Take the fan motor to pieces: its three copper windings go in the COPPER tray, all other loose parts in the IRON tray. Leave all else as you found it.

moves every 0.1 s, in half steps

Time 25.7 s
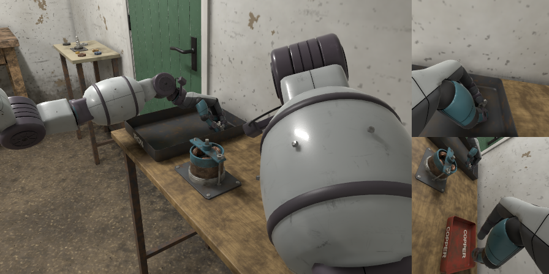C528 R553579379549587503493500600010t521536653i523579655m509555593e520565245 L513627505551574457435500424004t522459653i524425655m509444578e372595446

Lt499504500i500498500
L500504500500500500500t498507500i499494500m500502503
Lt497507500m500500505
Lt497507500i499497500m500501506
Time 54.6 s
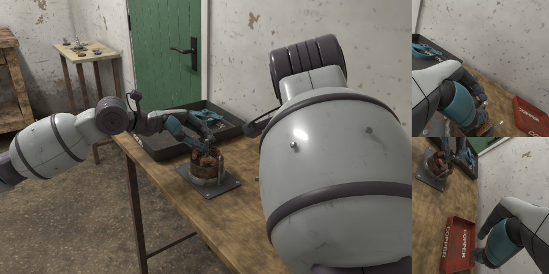C528 R553579380550586504493500600010t521536653i523579655m509555593e520565245 L500606437578550463457500410016t521460653i534424654m509424654e342619400

Lt500495500i500504500m500504500
Li500505500m500504500
Lt500501500i500505500m500504500
Lt500502500i500505500m500504500
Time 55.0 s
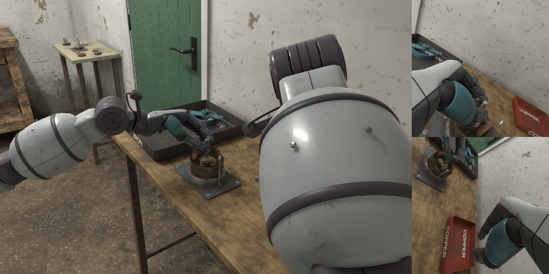C528 R553579380550586504493500600010t521536653i523579655m509555593e520565245 L500606437578550463457500410008t521458653i534430655m509429654e342619400

Li500505500m500504500
Li500501500m500505500
Lt500499500i500501500m500502500
Lt501491498i499504499m500502499
Lt501484495i498508497m499504497
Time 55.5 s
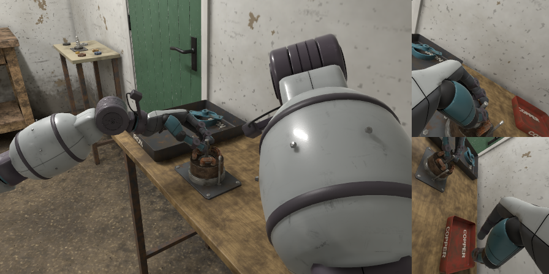C528 R553579380550586504493500600010t521536653i523579655m509555593e520565245 L500606437578550463457500410005t522458653i534432655m509433654e342619400

hold
Lt501486496i498509497m499505498
L500492500m500505498
L500480500t502486496
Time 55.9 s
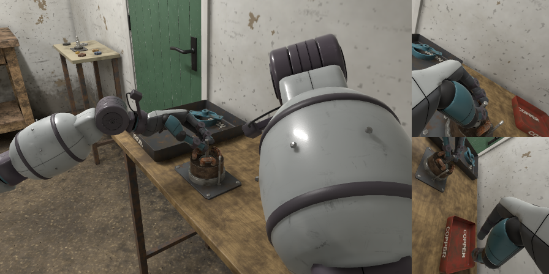C528 R553580380550587504493500600010t521536653i523579655m509555593e520565245 L500606437578550463457500410002t521456653i533432655m508434653e342619400

L502462500t502484495i498510496
L502446498t503482494i498511496m499506497
L500436498t503481494m499507497
L498430498e520494525
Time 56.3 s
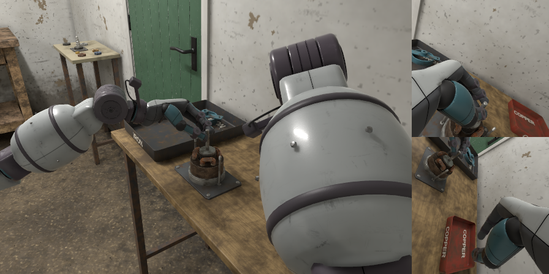C528 R553579380550586504493500600010t521536653i523579655m509555593e520565245 L500596437578550463457500410002t520456653i534433655m508434654e345619402

L500430498e523494529
L500434498i497511495
L500454498
L500474500
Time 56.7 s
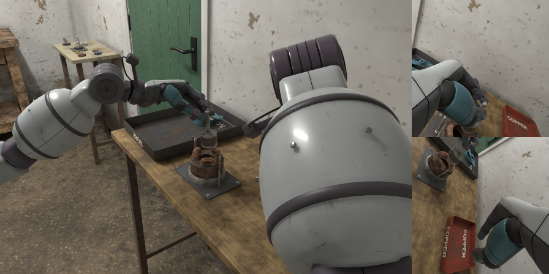C528 R553580380550586503493500600010t521536653i523579655m509555593e520565245 L500584437578550463457500410001t520455653i533433655m509434654e350618407

hold
hold
L501488532
L503484564
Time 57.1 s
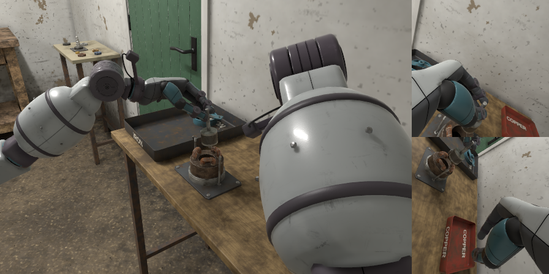C528 R553579379550586504493500600010t521536653i523579655m509555593e520565245 L500583439578550463457500410001t520455653i533433655m508434654e350617409

L503488593t505481494
L503504603
L504510609
L504514607
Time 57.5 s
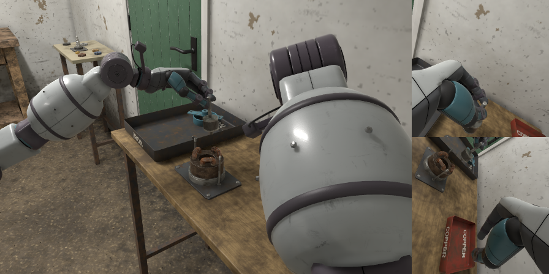C528 R553580380550587503493500600010t521536653i523579655m509555593e520565245 L501582459578550463457500410001t520455653i533433655m508434654e351611422

L503520605
L503526605
L503534603500500500500
L504540599
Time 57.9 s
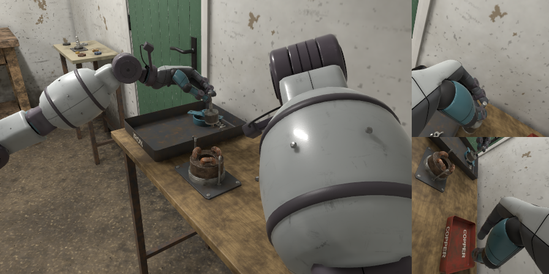C528 R553579380550586504493500600010t521536653i523579655m509555593e520565245 L502588481578550462456500410001t520455653i533433655m509434654e350605432

L503552591
L503562579
L501572555e500490512
L499570531e496498501
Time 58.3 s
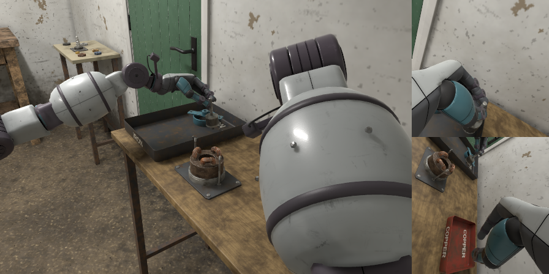C528 R553580380550587503493500600010t521536653i523579655m509555593e520565245 L502600498578550462456500410001t520455653i533433655m509434654e351601438

L485554517
L472534515
L477514510
L490512504
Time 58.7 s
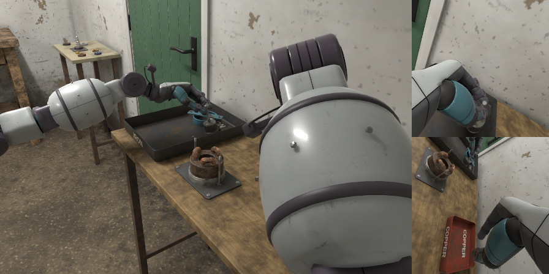C528 R553579379550586504493500600010t521536653i523579655m509555593e520565245 L499607501578550463457501410001t521455653i533433655m509434654e348601438

hold
hold
L486522502502500510500t504484494i498510496m500506496
L469536507505500515500t503488496i499509497m500505497
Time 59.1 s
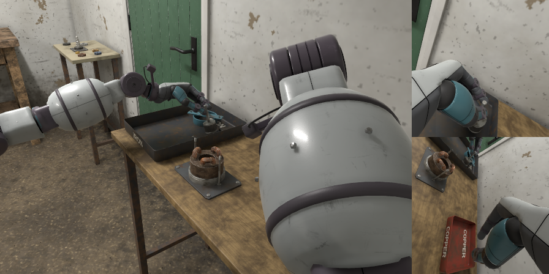C528 R553580379550587504493500600010t521536653i523579655m509555593e520565245 L498608502578551463457500410001t522455653i533432655m509434654e347601438

L458544513507500519500t501491497i499508497m500504498
L458544515507500519500t500495499i498509497m500499501
L463542518509500519500t502497499i498508497m500498501
L466548516509502519500t502498499i499505498
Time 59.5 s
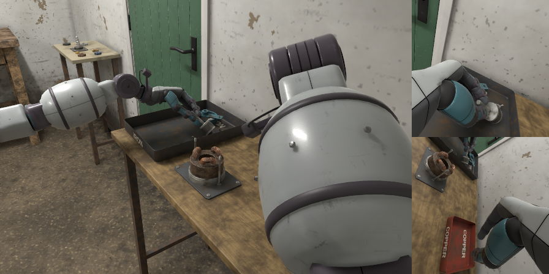C528 R553579380550586504492500600010t521536653i523579655m509555593e520565245 L488616506571562466457500410000t521454652i534432655m509437652e341598440

L473554510507502519500t501498500i500501500m500501500
L481550507507500517500t501498499i500498500m500501499
L490530502i500498500
L496514499503500506500t500499499i500499500m500500499
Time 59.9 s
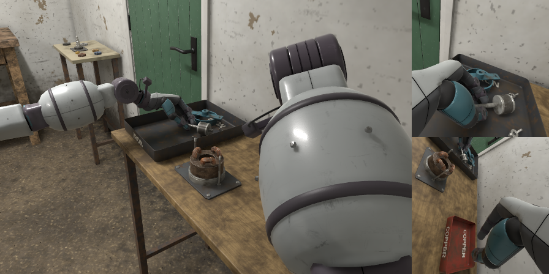C528 R553579380550586504493500600010t521536653i523579655m509555593e520565245 L484625508564570469457500410002t521456652i535430655m509436652e339597441

Li500499500
L498510500t500501500i500497500m500498500
Lt500507500i500492499m500490500
Lt500512501i500489499m500483502
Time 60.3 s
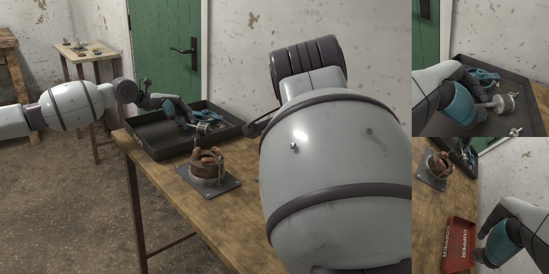C528 R553580379550587504493500600010t521536653i523579655m509555593e520565245 L484625507563571470457500410007t521458652i535426655m509434651e339597441

Lt500509501i499493500m500480504
Lt500504500i499498500m500481505
L502502500t500499500m499484505
L502474500498500498500t500498500m499487504
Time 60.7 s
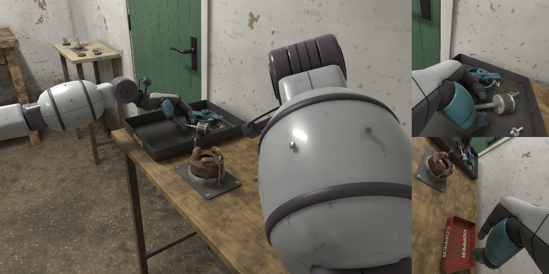C528 R553579379550586504493500600010t521536653i523579655m509555593e520565245 L483625507563571470457500410027t521466653i534419654m509418652e339597441

L502438500495500495500m499490504
L500404498494500491500m500502501
L496390490496500488500m501509499
L496392476494502489500m501509498
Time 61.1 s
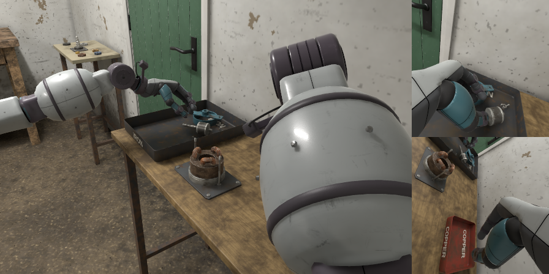C528 R554579380550586504493500600010t521536653i523579655m509555593e520565245 L484608507567567468457500410027t521464653i534419654m509414656e337595443

L498398464494502489500
L497410448494500491500
L496428428494500491500m500501500
L495458408494502489500
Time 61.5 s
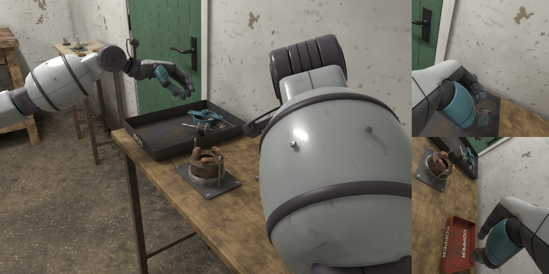C528 R553580380550587504493500600010t521536653i523579655m509555593e520565245 L483589496572561466457499410025t521464653i534419654m509419654e334595442

L495488395494502489500
L496518393494500489500
L497538395494500489500
L496554401494502489500
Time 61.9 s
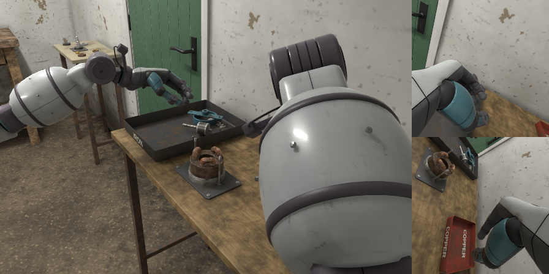C528 R553579380550587504492500600010t521536653i523579655m509555593e520565245 L483591474576554464457500410024t521464653i534419654m509420654e330604428

L496562405494502489500e469536414
L495568410494500489500e471534412
L496570414494500489500e473530409
L496568426494500491500
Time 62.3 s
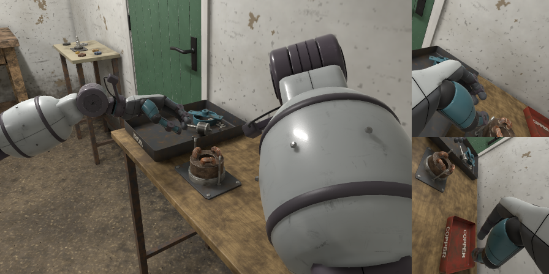C528 R553580380550587503492500600010t521536653i523579655m509555593e520565245 L482604455580546461457499410024t521464653i534419654m509420654e324611409

L498556439497500492500
L498538464
hold
L500500500500502498500
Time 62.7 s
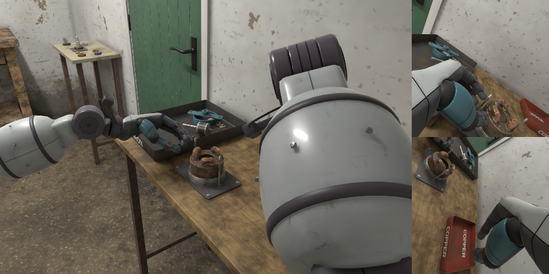C528 R553579379550586504493500600010t521536653i523579655m509555593e520565245 L482611446581543461457500410024t521464653i534419654m509420654e322614400

hold
L500502500
hold
Lt500505501i500493502m500497501
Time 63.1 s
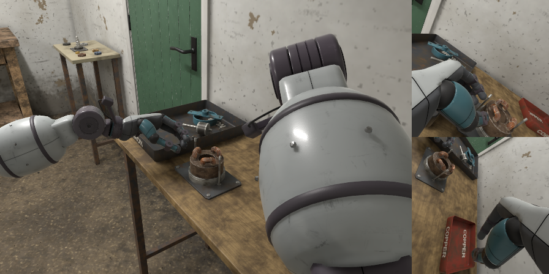C528 R553579380550586504493500600010t521536653i523579655m509555593e520565245 L482612446581542460456500410025t521464653i534419654m509419654e321613401

Lt500520503i499477504m500485503
Lt500536502i497462502m499467503
Lt501540498i496463497m497463500
Lt501529496i497476495m497471498
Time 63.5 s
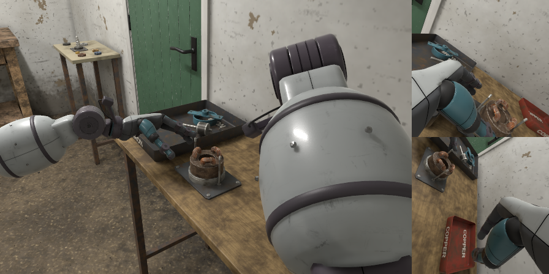C528 R553579380550586504493500600010t521536653i523579655m509555593e520565245 L482612446581542460456500410104t522504654i531377656m507383657e321613401

Lm498482497
Lt500506498
hold
hold
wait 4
